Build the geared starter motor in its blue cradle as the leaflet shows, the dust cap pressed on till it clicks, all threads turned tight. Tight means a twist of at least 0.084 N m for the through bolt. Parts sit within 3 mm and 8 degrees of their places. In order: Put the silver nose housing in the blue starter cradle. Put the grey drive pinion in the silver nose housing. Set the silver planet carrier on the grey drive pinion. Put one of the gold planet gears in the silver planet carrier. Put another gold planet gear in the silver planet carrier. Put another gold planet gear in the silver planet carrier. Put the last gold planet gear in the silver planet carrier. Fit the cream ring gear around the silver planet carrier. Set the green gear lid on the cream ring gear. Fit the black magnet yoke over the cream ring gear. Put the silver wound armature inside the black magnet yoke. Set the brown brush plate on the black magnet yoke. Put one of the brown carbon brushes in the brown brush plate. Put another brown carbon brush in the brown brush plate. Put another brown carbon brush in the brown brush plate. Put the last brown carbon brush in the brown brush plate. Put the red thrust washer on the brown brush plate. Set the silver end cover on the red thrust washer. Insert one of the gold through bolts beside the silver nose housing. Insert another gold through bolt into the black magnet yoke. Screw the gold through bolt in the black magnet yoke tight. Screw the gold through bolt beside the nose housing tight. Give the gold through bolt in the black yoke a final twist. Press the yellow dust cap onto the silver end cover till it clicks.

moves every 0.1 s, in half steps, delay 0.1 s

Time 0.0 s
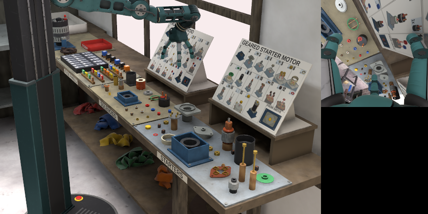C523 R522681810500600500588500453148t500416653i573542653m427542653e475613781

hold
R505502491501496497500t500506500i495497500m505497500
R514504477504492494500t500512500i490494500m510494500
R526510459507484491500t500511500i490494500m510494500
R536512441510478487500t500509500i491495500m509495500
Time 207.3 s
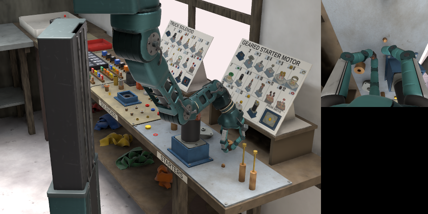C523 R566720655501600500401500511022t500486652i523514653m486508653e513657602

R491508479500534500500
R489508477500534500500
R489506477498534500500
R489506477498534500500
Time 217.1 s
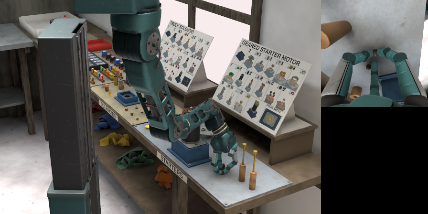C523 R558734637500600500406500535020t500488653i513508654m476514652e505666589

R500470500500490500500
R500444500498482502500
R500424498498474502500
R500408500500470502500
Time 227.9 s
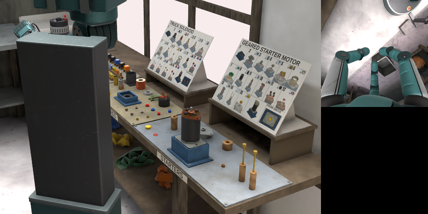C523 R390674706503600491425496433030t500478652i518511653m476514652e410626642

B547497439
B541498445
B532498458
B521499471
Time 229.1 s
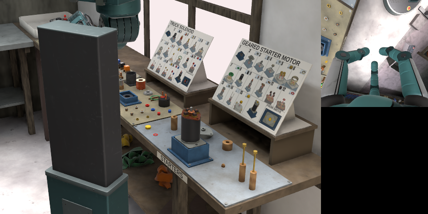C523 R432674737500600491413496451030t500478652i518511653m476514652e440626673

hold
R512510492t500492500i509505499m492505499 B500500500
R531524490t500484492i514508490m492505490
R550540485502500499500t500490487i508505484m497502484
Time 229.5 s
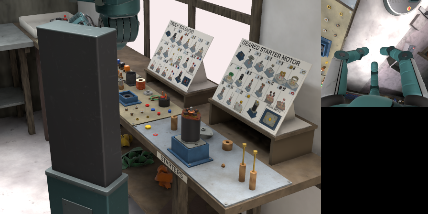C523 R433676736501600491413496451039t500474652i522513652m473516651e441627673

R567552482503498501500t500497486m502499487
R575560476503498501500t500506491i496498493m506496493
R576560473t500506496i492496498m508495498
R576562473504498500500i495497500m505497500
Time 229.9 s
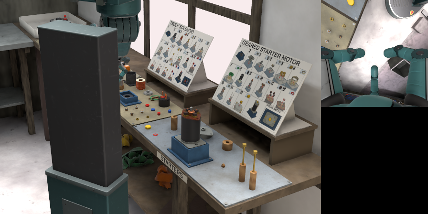C523 R448687732500600493413496450042t500470637i526515637m475514637e449641667

R577562475504498500500t500503500i495497500m504498500
R578564474504498500500t500505500
R577562475t500500499i495497498m505497498
R577562475504500498500t500501500i499500500m501500500
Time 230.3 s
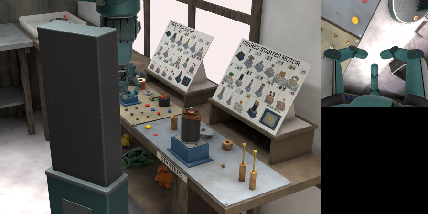C523 R465701726500600496414498449030t500476637i520511637m480511636e459653657

R577562475504498500500t500501499i498499498m502499499
R574564474504498500500t500506498i495497497m505497497
R573566477t500501500i501500500m499500500
R569568478504498498500t500501501m498501501
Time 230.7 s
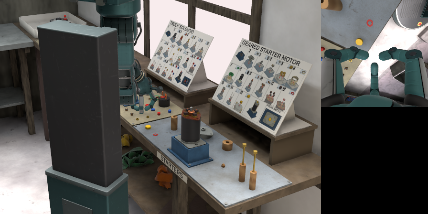C523 R482715721500600498415499448022t500478635i516509634m484509634e467660648

R561564480i504502502m496502502
R541552485503500501500
R524538491
R512520497502500499500
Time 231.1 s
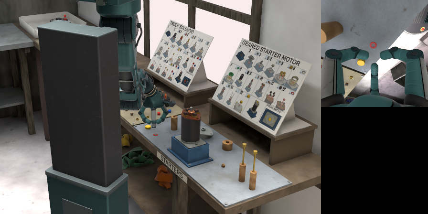C523 R493728717499600500415499447028t500478636i519511636m481511636e473663643

hold
hold
hold
hold
R502514499
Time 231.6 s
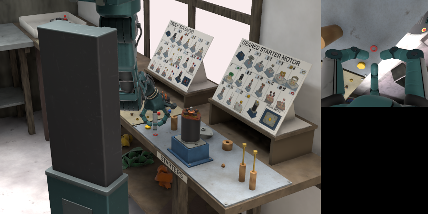C523 R494729717500600500415500447028t500478636i519511636m481511636e473664642

R503528501
R503536501
R501536502
R500530500
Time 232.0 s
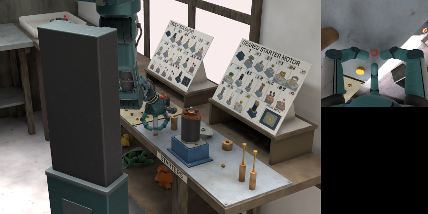C523 R494736717500600500415500447028t500478636i519511636m481511636e473663643

R500522500
R500512500
R500502500
hold
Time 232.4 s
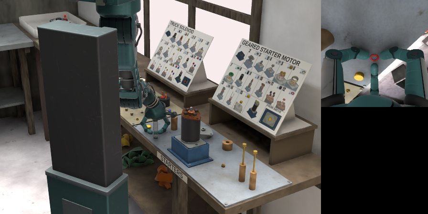C523 R494739717500600500415500447028t500478636i519511636m481511636e474662645

hold
Rt500503500i498499500m502499500
Rt500506500i496498500m504498500
hold
Rt500504500i496498500m504498500
Rt500503500i496498500m504498500
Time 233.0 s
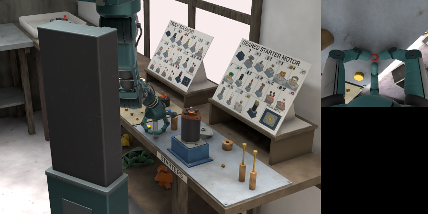C523 R494739717500600500415500447020t500483636i516509636m484509636e473662645

Rt500503500i496498500m504498500
Rt500501500i499499500m502499500
Rt500500499i498499498m502499498
Rt500502497i496497496m504497496
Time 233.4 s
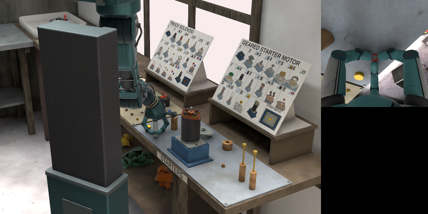C523 R494739717500600500415500447015t500485637i514508637m486508637e473662645

hold
Rt500502498i496498497m504498497
Rt500502499
hold
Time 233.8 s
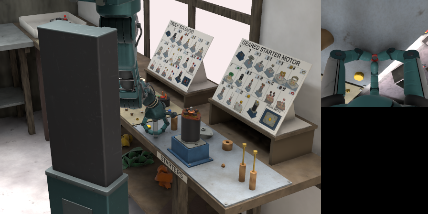C523 R494739717500600500415500447016t500485636i514508636m486508636e473662645

R500498500
R500482500
R500458500
R500430500
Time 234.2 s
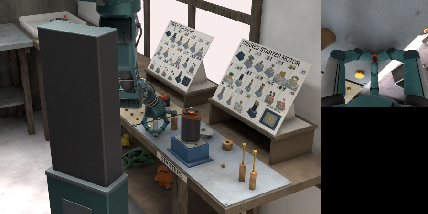C523 R494737717500600500415500447016t500485636i514508636m486508636e473662644

R502410499
R502398499500502500500
R501394497
R504394494
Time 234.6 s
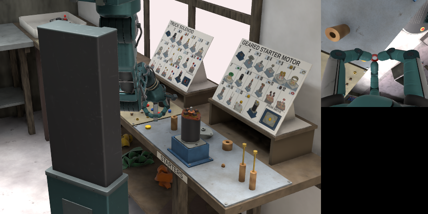C523 R495716717500600501414501448016t500485636i514508636m486508636e473664642

R511394486498502501500
R521400475
R531406463
R543422446498502501500
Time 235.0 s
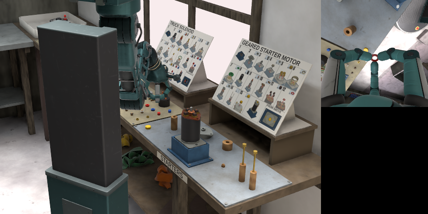C523 R498694713500600501414500449016t500485636i514508636m486508636e474663643

R554440432
R561464423499502498500
R565480418
R566492416498502501500
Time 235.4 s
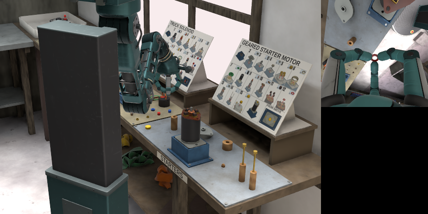C523 R510682697500600501413501450016t500485636i514508636m486508636e479665639

R566500416498502501500
R565504418
R561506423
R547510440
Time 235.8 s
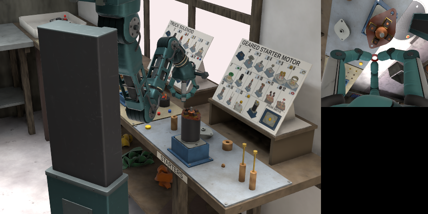C523 R524682679500600501413500451016t500485636i514508636m486508636e484668629

R530512461499502498500
R514508482
hold
hold
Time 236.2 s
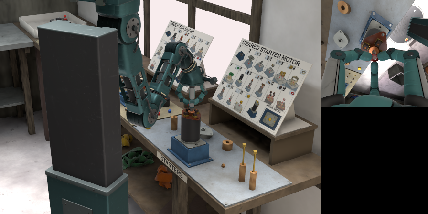C523 R530684672500600501413500452016t500485636i514508636m486508636e485670623

hold
hold
R503508501
R503516501
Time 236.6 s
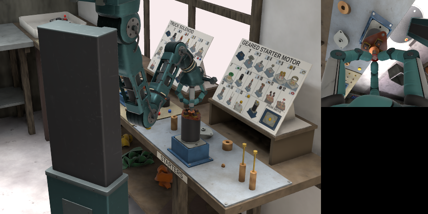C523 R530684672500600500413501452016t500485636i514508636m486508636e485670623

R502518499
R500518500
R500518500
R500516500
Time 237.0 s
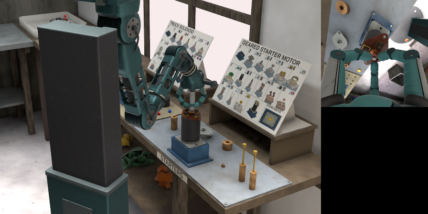C523 R530688672500600500413500452016t500485636i514508636m486508636e483670621

R500510500
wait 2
R500500500
Ri497498498m503498498
Rt500501500i499499500m501499500
R500498500t500499500i501500500m499500500
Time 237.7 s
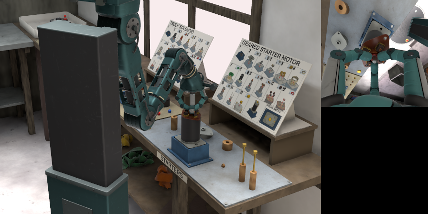C523 R530690672500600500413501452016t500485636i514508636m486508636e483671620

R500496500t500498500i501501500m499501500
R500494500t500497500i502501500m498501500
R500482500t500495500i503502500m496502500
R503472505i503502500
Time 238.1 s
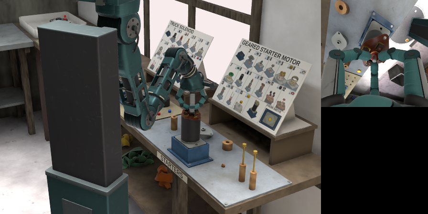C523 R530689672500600500413500452019t500482636i516509636m484509636e483671620

R514472533500498500500
R523480562500496500500
R529500584500494500500
R532522591500494500500
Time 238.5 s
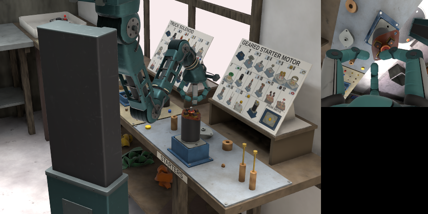C523 R534684681501600500413501450026t500479636i518510636m482511636e488668628

R534534590500492500500
R530540587500492500500
R530550581502494499500
R528562573502492499500
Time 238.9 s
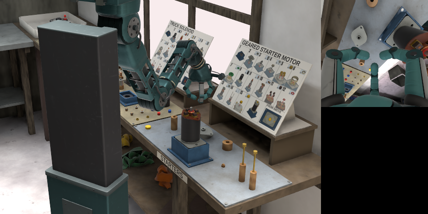C523 R541692701500600499416499445026t500479636i518511636m482511636e493661639

R524576564502492499500
R519584553502494499500
R513590536502494499500
R508588523504494498500
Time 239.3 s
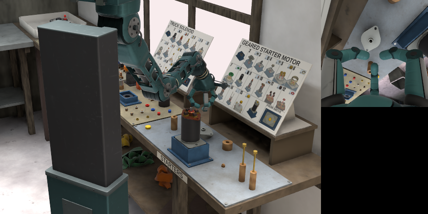C523 R546708714499600499419499441026t500479636i518511636m482511636e497656647

R503570512
R502548504502498499500
R499526498
hold
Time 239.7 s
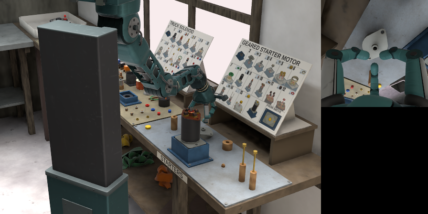C523 R546722716500600499421499439026t500479636i518511636m482511636e498653650

R500502500
hold
hold
R503512496
R504526494500502500500
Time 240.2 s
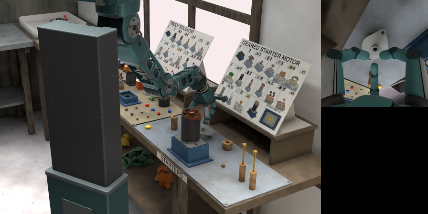C523 R546722716500600500421500439026t500479636i518511636m482511636e498653650

R503536496
R500538500
R500532500
R500522500
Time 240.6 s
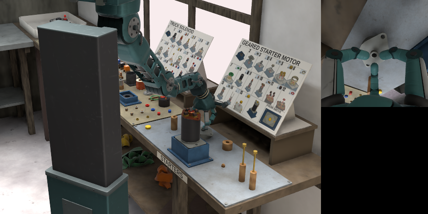C523 R547729715500600500420500439026t500479636i518511636m482511636e500651651

R501510502502500499500
hold
hold
hold
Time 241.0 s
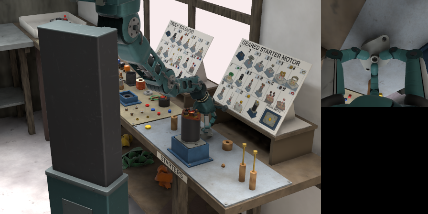C523 R547732715500600500420500439026t500479636i518511636m482511636e500650652

Rt500506500i496498500m504498500
hold
Ri496498500m504498500
Rt500504500i496498500m504498500
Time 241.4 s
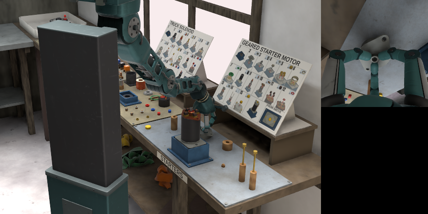C523 R547732715500600500420500439018t500484636i515509636m485509636e500650652

Rt500498500i496498500m504498500
Rt500499500i499500500m501500500
Rt500503497i495497496m505497496
Rt500508495i490494492m511494492
Rt500509495i489493491m512493491
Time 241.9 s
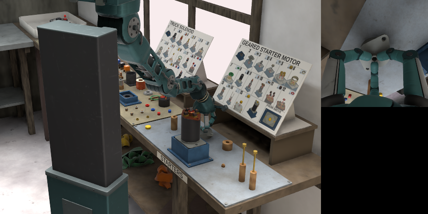C523 R547732715500600500420500439014t500485635i513508636m486508636e500650652

hold
Rt500508495m512493491
Rt500509494i488493490m513493490
Ri487493490
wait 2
R500498500
R500494500
R500490500
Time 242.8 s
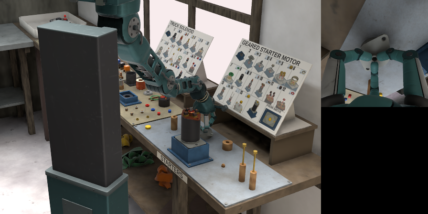C523 R547732715500600500420500439014t500485635i513508636m486508636e500650652

R500486500
R500482500
R500474500500502500500
R498448496500504500500
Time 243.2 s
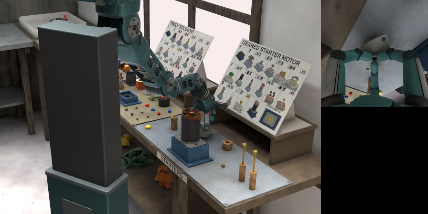C523 R547729715500600500420500440014t500485636i513508636m486508636e499652651

R499420494500508500500
R498406487500510500500
R497402479500512500500
R496402473498514501500
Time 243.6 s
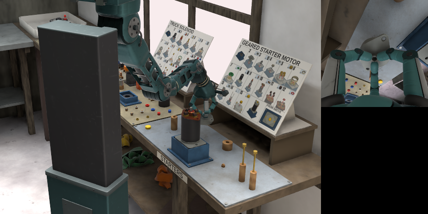C523 R547711713501600501417501445014t500485636i513508636m486508636e497655647

R498402468498514501500
R497406461498514501500
R495410456498514501500
R495414456498514501500
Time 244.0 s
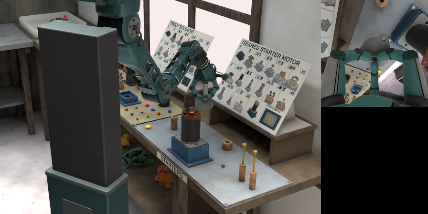C523 R546691706501600501411501454014t500485636i513508636m486508636e497657645

R496420458498512501500
R498436468
R500456478500504500500
R501478488
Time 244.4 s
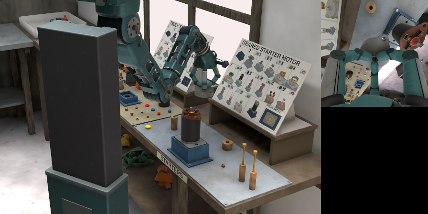C523 R545675698501600501408501460014t500485636i513508636m486508636e498656645

hold
hold
R500498500498500501500
hold
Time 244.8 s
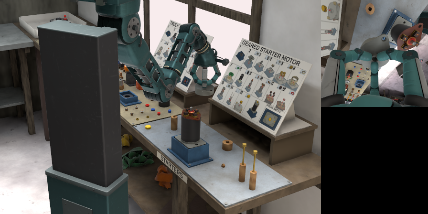C523 R545674697501600501408501461014t500485636i513508636m486508636e499656646

hold
R500500500 B499500500
B491500500
Ri486493490m514493490 B476500500
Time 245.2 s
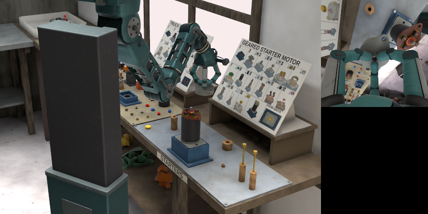C523 R545674697500600500408500460014t500485636i513508636m486508636e499656646

B461500500
B452500500
B451500500
B457500500
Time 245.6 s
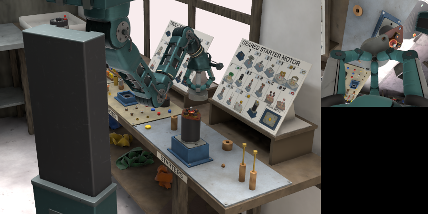C523 R536674681500600500408500460014t500485636i513508636m486508636e491655633

B469500500
B485500500
hold
Rt500510493i486493489m514493489
